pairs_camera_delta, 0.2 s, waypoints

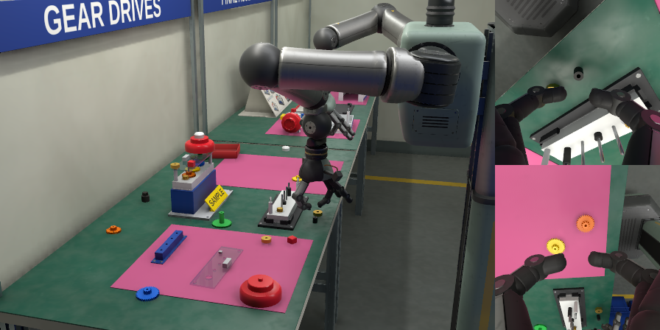R 239 -95 1867, 1 95 32, 96 8 -26, 22, tips 0 -21 128, 23 103 129, 0 19 131, -23 100 131. L 182 117 1542, 1 95 32, -87 17 -47, 23, tips 0 21 129, 23 -102 129, 0 -19 131, -23 -102 129. Base. Camera 642, -1 -95 -32

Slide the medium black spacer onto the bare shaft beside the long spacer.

R: position x=+0 y=+0 z=+0 thumb thumb_x=+0 thumb_y=+0 thumb_z=+0 index index_x=+0 index_y=-1 index_z=+0 middle middle_x=+0 middle_y=+0 middle_z=+0 ring ring_x=+0 ring_y=+3 ring_z=-3 | L: position x=+2 y=+9 z=-2 rotation rx=-0.1 ry=-1.9 rz=-0.7 thumb thumb_x=+0 thumb_y=+0 thumb_z=+0 index index_x=+0 index_y=+0 index_z=+1 middle middle_x=+0 middle_y=+1 middle_z=+0 ring ring_x=+0 ring_y=+0 ring_z=+0 | base forward=+0 left=+0 turn_left=+0.0
